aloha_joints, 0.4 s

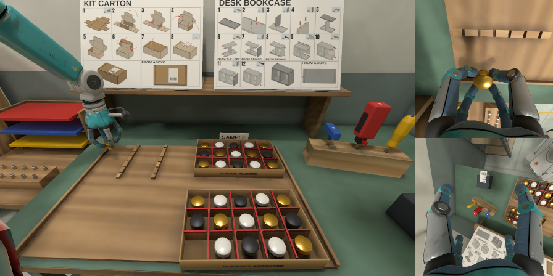R joints 128 21 -92 57 -71 105 147, 496 -43 569, 24 -34 -91, 4 94 -34, 126, tips 0 -73 123, 72 0 123, 0 72 123, -72 0 123. L joints 51 81 -103 69 -61 40 -113, 344 641 66, 1 -1 -100, -14 -99 0, 29, tips 0 21 123, 23 0 123, 0 -22 123, -20 0 123. Torso joints 589. Base. Head 37 32. Camera 147 54 405, 68 51 -53, 60 -80 0
[0.895, 1.419, -1.804, 1.202, -1.072, 0.692, -1.972, 0.23, 0.000, 0.021, 0.123, 0.023, 0.000, 0.123, 0.000, -0.022, 0.123, -0.020, 0.000, 0.123, 2.235, 0.364, -1.609, 0.997, -1.246, 1.833, 2.557, 1.00, 0.000, -0.073, 0.123, 0.072, 0.000, 0.123, 0.000, 0.072, 0.123, -0.072, 0.000, 0.123, 0.589, 0.000, 0.000, 0.000, 0.647, 0.560]

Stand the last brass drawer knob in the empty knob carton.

[1.006, 1.494, -1.889, 1.437, -1.239, 0.653, -1.735, 0.11, 0.000, 0.014, 0.121, 0.014, -0.001, 0.120, 0.000, -0.016, 0.121, -0.011, -0.001, 0.120, 2.234, 0.365, -1.609, 0.998, -1.247, 1.833, 2.558, 1.00, 0.000, -0.073, 0.123, 0.072, 0.000, 0.123, 0.000, 0.072, 0.123, -0.072, 0.000, 0.123, 0.589, 0.000, 0.000, 0.000, 0.646, 0.560]
